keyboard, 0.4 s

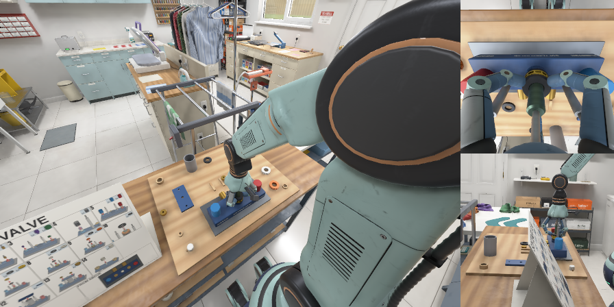R 28 544 321, 0 100 0, -100 0 -4, 39, tips 0 -29 132, 24 12 132, -24 12 132. Base. Camera 634, 0 69 72, 100 0 0

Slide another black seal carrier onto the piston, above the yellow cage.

> z2 thumb 0 -12 5 index 16 9 8 middle -15 9 7
